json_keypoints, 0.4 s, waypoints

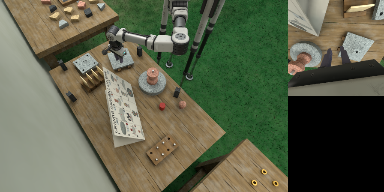R 670 -141 179, -1 0 -100, 1 -100 0, 27. Base. Camera 1134 437 1042, -36 -29 -89, -62 78 0
{"arm": {"points": [671.7, -140.6, 299.2, 669.9, -117.6, 179.2, 670.5, -164.3, 179.3]}, "base": [0.0, 0.0, 0.000]}

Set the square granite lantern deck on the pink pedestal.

{"arm": {"points": [728.3, -297.6, 270.8, 727.1, -275.0, 150.6, 727.6, -321.7, 150.9]}, "base": [0.1, 0.2, 0.000]}
